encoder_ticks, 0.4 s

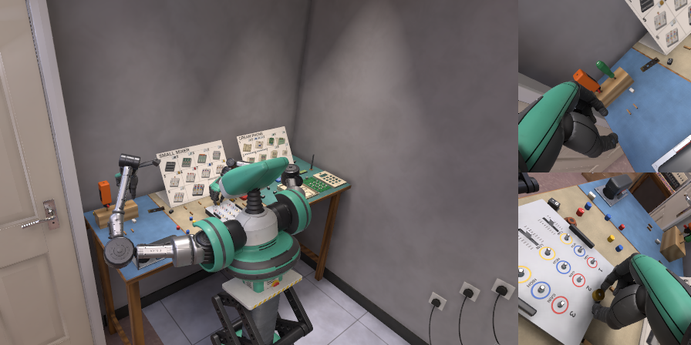R joints 108 47 -100 81 131 -72 -75, 546 -157 49, 2 1 -100, -19 98 0, 13, tips 15 27 124, 15 67 126, 6 44 74, -10 40 66, -21 39 60. L joints 110 75 -57 107 90 -96 22, 472 328 291, 0 0 -100, -99 17 0, 18, tips 15 -24 125, 15 -70 125, 7 -43 74, -10 -40 66, -21 -39 60. Torso joints 190. Base. Camera -785 764 1065, 66 -60 -45, -63 -77 8
3279,2578,912,2964,3536,1225,1199,13,15,27,124,15,67,126,6,44,74,-10,40,66,-21,39,60,3302,2899,1405,3264,3077,959,2303,18,15,-24,125,15,-70,125,7,-43,74,-10,-40,66,-21,-39,60,190,0,0,2048

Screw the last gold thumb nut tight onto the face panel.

3249,2366,924,2696,3528,874,719,13,15,27,124,15,67,126,6,44,74,-10,41,66,-21,39,60,3300,2900,1403,3266,3077,961,2304,18,15,-24,125,15,-70,125,7,-44,74,-10,-41,66,-21,-39,60,191,0,0,2048
